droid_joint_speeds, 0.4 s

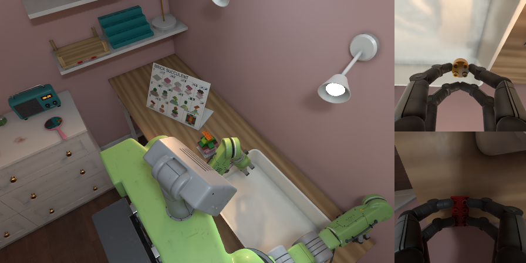R joints 6 51 1 46 139 120 50, 673 -257 40, 0 0 -100, 12 99 0, 20, tips 18 -18 130, 18 18 130, -18 18 130, -18 -18 131. L joints 1 -25 54 110 118 150 27, 458 200 163, 42 0 -91, 0 100 -1, 25, tips 18 20 146, 18 -20 146, -18 -5 141, -18 5 141. Torso joints 644. Base. Camera -44 -233 1195, 32 55 -77, 84 -55 -4

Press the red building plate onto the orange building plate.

[0.00, -0.02, 0.01, 0.02, -0.01, 0.02, -0.01, 0.87, 0.000, 0.000, 0.000, 0.000, 0.000, 0.000, 0.000, 0.000, 0.000, 0.000, 0.000, 0.000, 0.00, 0.00, -0.01, 0.00, 0.01, -0.01, 0.01, 0.92, 0.000, 0.000, 0.000, 0.000, 0.000, 0.000, 0.000, 0.000, 0.000, 0.000, 0.000, 0.000, 0.012, 0.000, 0.000, 0.000]
